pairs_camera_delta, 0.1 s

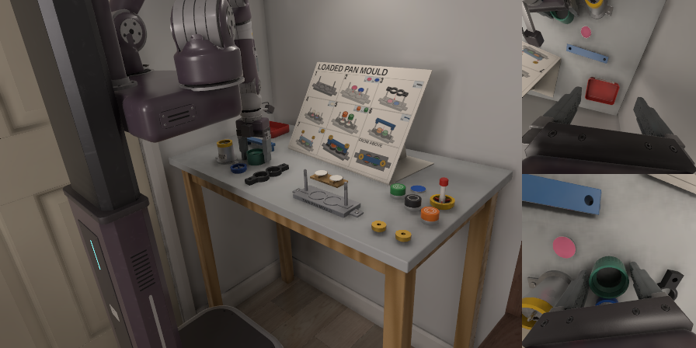R -15 -56 1215, 10 92 39, 87 11 -48, 72. L -59 -344 1346, 11 91 40, -73 -20 65, 94. Base. Camera 449, -10 -91 -40

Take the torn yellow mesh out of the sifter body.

R: position x=-1 y=-11 z=-5 | L: position x=-3 y=+10 z=-8 rotation rx=+0.0 ry=+0.7 rz=+0.3 grip=-24 | base forward=+0 left=+0 turn_left=+0.0
